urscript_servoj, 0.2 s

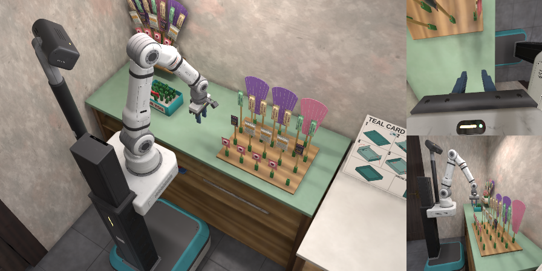R joints 16 11 138 0 30 75, 384 -95 187, 1 0 -100, -100 3 -1, 34. Torso joints 556. Base. Camera -594 -819 1566, 50 37 -78, 54 -84 -5
servoj([0.2860, 0.1996, 2.4142, -0.0020, 0.5191, 1.3173])
rq_move(176)
set_torso([0.556])
set_base([0.000, 0.000, 0.0000])

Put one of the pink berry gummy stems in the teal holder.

servoj([0.4420, 0.2152, 2.3821, -0.0159, 0.5355, 1.1668])
set_base([0.000, 0.000, 0.0007])
